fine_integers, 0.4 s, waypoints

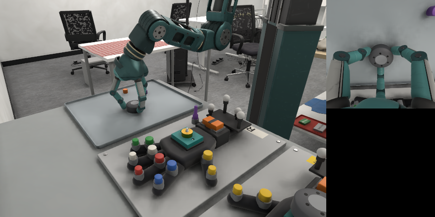R 381 246 22, 0 0 -100, -99 -16 0, 50, tips 0 -32 152, 30 17 152, -29 17 152. Base. Camera 211 845 332, 12 -88 -47, -99 -12 -3
38117,24623,2203,23868,-20388,-11,4994,0,-3242,15193,2974,1717,15179,-2861,1652,15175,0,0,0

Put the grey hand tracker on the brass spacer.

36886,26490,5203,23869,-20390,-9,3494,0,-1577,14648,892,485,14351,-931,492,14333,7,0,-5
